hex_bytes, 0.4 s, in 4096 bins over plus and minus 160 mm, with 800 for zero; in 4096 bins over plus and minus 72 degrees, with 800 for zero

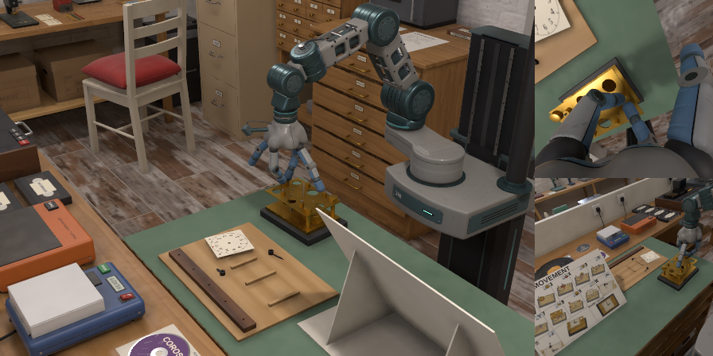R 38 799 1510, 0 100 0, 64 0 77, 2, tips 0 -10 157, 112 0 147, 0 11 157, -112 0 148. Base. Camera 1725, 0 47 88, 100 1 0

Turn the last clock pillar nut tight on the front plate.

8048057EF8027FA3AFF2E8007BE80F86A8007AA80083F8137898007AA800800800
